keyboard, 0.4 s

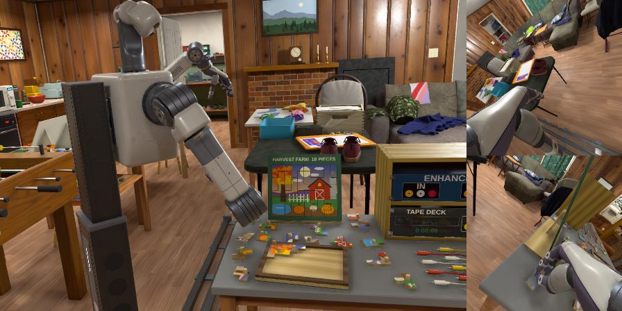R 47 581 1352, 11 99 8, 99 -11 -4, 3, tips 15 37 124, 24 54 125, 6 56 125, -10 40 63, -21 39 57. L -64 164 1740, 0 100 0, -82 0 -57, 96, tips 15 12 123, 21 -106 124, 4 -106 125, -13 -107 122, -28 -104 102. Base. Camera 611, -1 25 97, 100 6 0

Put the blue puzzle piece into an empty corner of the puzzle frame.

R> d12 r36 s14 q6 x3 index 0 -1 0 ring 0 0 -4 little -1 0 -1
